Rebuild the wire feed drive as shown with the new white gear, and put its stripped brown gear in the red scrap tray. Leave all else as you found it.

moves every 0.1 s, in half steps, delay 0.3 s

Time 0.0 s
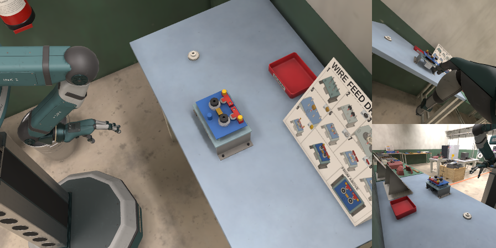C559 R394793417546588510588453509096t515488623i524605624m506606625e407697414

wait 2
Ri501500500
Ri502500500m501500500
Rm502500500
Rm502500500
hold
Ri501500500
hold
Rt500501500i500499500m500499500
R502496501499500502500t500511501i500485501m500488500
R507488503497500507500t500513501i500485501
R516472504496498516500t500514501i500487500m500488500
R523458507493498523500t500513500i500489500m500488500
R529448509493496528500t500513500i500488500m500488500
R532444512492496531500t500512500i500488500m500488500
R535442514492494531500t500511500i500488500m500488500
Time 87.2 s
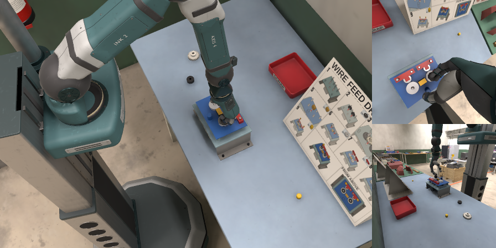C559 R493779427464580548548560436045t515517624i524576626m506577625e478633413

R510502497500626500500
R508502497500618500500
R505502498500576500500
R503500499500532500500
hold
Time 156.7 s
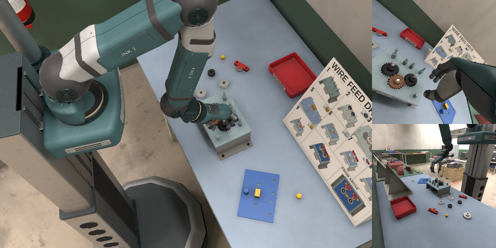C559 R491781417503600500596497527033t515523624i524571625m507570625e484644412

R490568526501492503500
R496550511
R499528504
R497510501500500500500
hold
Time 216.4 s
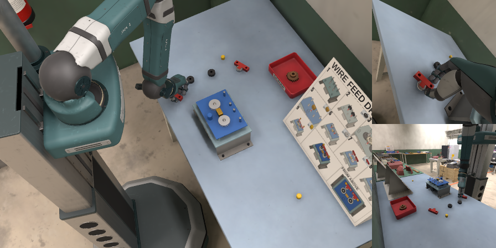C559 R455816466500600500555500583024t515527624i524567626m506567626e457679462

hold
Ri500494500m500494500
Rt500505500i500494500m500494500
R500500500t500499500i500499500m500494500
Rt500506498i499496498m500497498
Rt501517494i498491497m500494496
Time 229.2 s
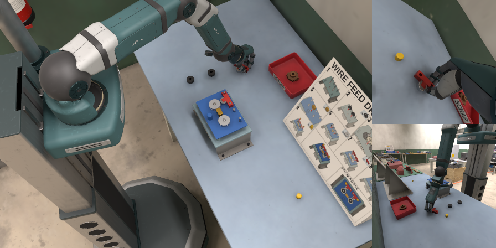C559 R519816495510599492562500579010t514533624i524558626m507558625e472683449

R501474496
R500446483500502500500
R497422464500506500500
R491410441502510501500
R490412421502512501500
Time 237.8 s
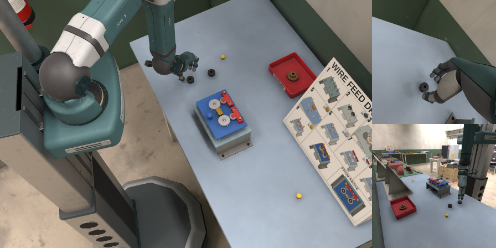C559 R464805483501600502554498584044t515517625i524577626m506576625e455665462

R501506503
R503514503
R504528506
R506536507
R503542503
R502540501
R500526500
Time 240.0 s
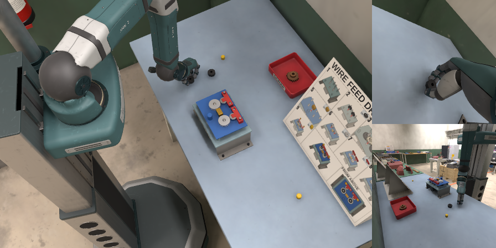C559 R465816485501600502554498584023t515528625i524565626m506567625e455676463

R501474498t501510497
R506448490500502500500
R514426475500506500500t501510497m500495498
R523414458500510500500i499494498
R531412443500514500500t501512497i499493498m500494498
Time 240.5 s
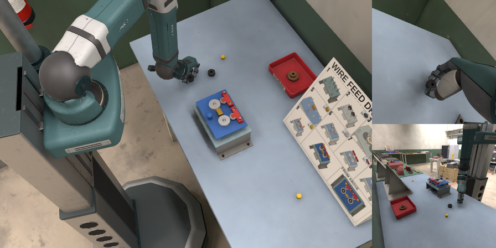C559 R465812485501600502554498584023t515529624i524565626m506567625e455673463

R533414438500518500500t502513497
R536418435499520502500
R540430425497522501500
R546446415498524499500
R552468406500528500500
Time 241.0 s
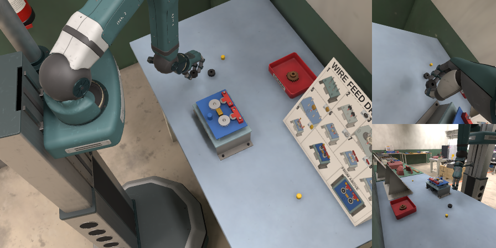C559 R471791473502600502564497577022t515529624i524565625m506567625e460653455

R555486403500532500500
R553498403500532500500
R548506411498528499500
R533518438498520499500
R519526467
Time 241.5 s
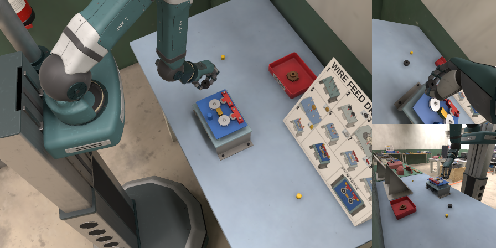C559 R484781449502600502582498557022t515529624i524565625m506567625e472641436

R507518488500504500500
R502508494
hold
hold
hold
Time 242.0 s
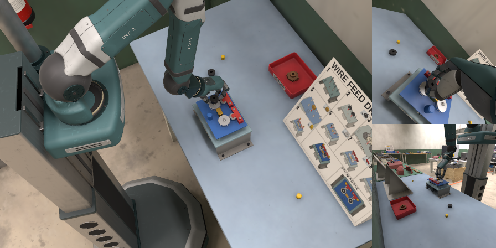C559 R488785440502600501587498549022t515529624i524565625m506567625e478646430

hold
R500502500
R498504499
R498510499
R500514500
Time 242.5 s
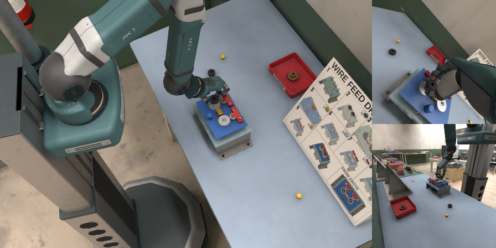C559 R488785440502600501587498549022t515529624i524565625m506567625e478646430

R500512500
R500504500
hold
hold
Rt501510498i499495499m500496499
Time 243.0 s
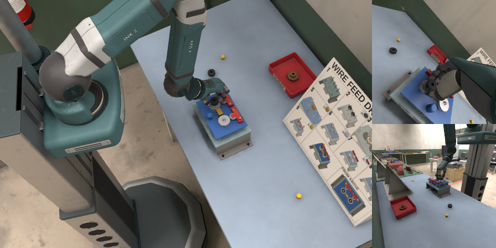C559 R488787440502600501587498549024t515528625i524565626m506567625e479648430

Rt500503500i500498500m500499500
Rt500499500i500501500m500501500
Rt500497500i500503500m500503500
Rt500495500i500505500m500505500
Rt500489500i500511500m500511500
Rt500492500i500509500m500506500
Ri499505500
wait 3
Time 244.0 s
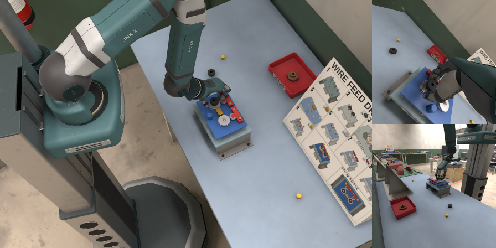C559 R488787440502600501587498549043t515518625i524575626m506577625e479648430

hold
R500490500
R500480500
R500474500
R498478499494494500500
R501482496474464496500
R503488493449430493500
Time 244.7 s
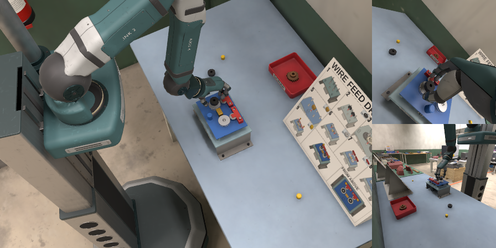C559 R488784440502600501587498549044t515517625i524576626m506576625e478645430

R505490493438410493500
R505492493440404494500
R506490496444402495500
R506492496447400498500
R507492498451398500500
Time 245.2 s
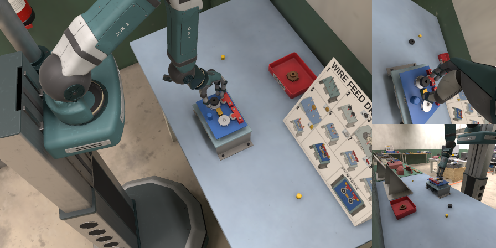C559 R489781437517593467547522585044t515517625i524576626m506576625e473636430

R506494500454396501500
R507496503457394505500
R507498505463394507500
R504500506467392508500
R504500506470390512500
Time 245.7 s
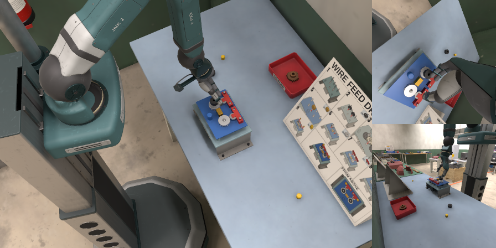C559 R492778437549578460475556579044t515517625i524576626m506576625e469633431

R502502505474390516500
R502504507478398517500
R500504504489434513500
R501502503496472505500
hold
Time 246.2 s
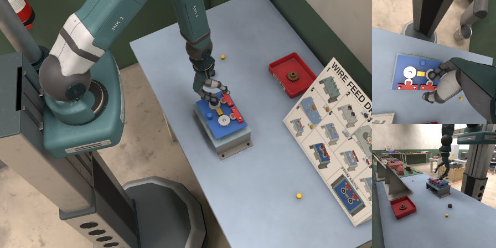C559 R493778440563577497423563508044t515517625i524576626m506576625e468633432

R500498500
R500500500500502500500
R500510500
R498520499500510500500
R498516495500552500500
R503512493501596498500i501504500m500503501
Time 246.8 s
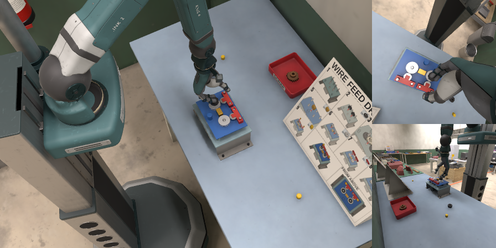C559 R493779441560580507421560490044t515517625i524576626m506576625e469634433

R503510493501620498500i501507501m500505502
R502508490500626500500i501508501m500506503
R497508490500628500500i501509501m500507503
R495510491501630498500i502510501m501508503
R494510493501630498500i502510501m501509503
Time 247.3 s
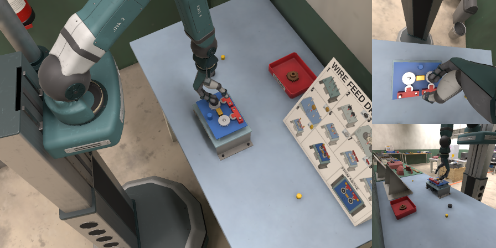C559 R492781438555580475427560533039t515517625i523571625m506572624e470635434

R491510494500628500500i502511501m501510503
R491510496499628502500i502512501m501511503
R490510498499628502500i502513501m500512503
R488510502500628500500i502514501
R490510505500626500500m500513503
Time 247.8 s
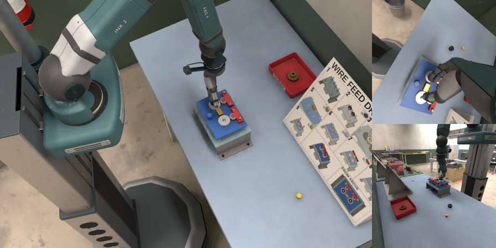C559 R488780436495580440507560580040t515517625i524572625m506572624e472636430

R491510505499626502500i502515501m501514503
R493510508499628502500i502515501m501514502
R496512509499630502500i502515501m501514502
R497512512499628502500i502515501m501514503
R500512511499628502500i502516501m501514503
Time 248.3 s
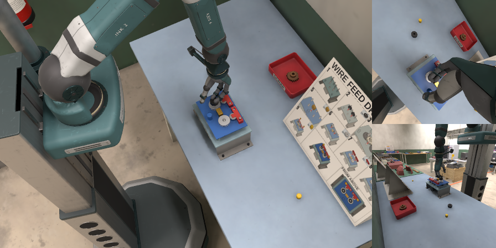C559 R484780438445581478575559530041t515517625i524574625m506574625e474635427

R502512512499626502500
R505514509499628502500i502516500m501514502
R507514509499628502500
R508514507499628502500i502516500m501514502
R509514506499626502500i503516500
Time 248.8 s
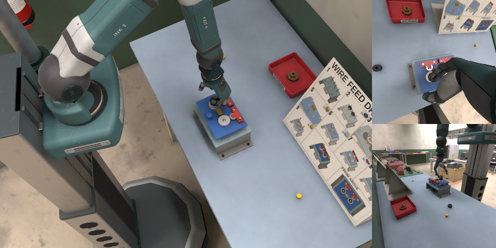C559 R485780442452580536565560454043t515517625i523575625m506575625e474634426

R510514502499628502500m502514503
R509512499500620500500i503516501
R506500500500578500500
R503490499501524498500i502516500
R498492499501458498500
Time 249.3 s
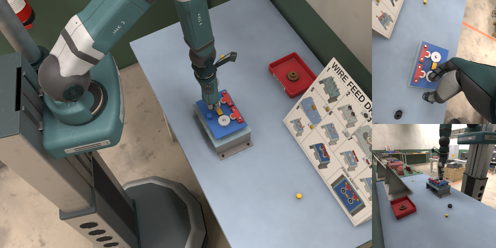C559 R490780444516580558478560423044t515517625i524576625m507576625e471634430

R492498499500406500500i501509499m500506500
R490500498500378500500i500504500m499502500
R490502498500374500500i500500501m499499499
R493502497501374498500i500497500m499496499
R491502496501372498500i500495500m500491499
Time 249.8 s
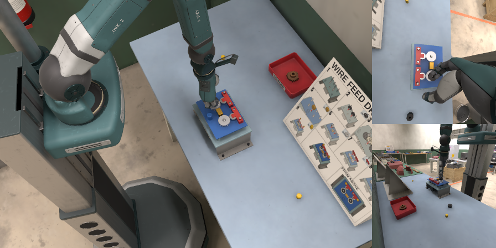C559 R489778445505580560493560420055t515517625i525588625m508587627e471632428

R491502494500372500500i500494500m500492499
R493500491500374500500i499493500m500494499
R497500490500372500500i499494499
R499500491500374500500
R500502489500374500500i500498500
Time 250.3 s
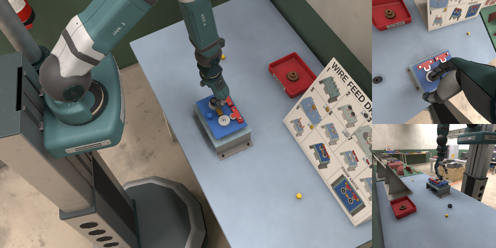C559 R484778443448580531569560459048t515517625i525582626m507578626e473633426

R502502490500374500500
R504500489500374500500
R507500492500374500500
R509502495500374500500
R508502497500374500500
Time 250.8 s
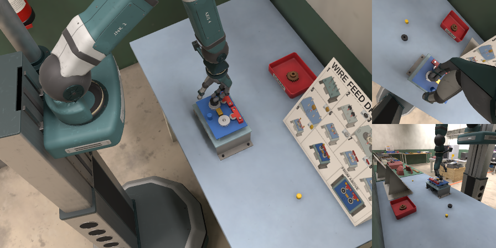C559 R484778438446580473571560536045t515517625i524577625m507577625e473634427

R510502497500374500500
R511500500500374500500
R510502502500374500500
R509502504500372500500
R507502505500374500500
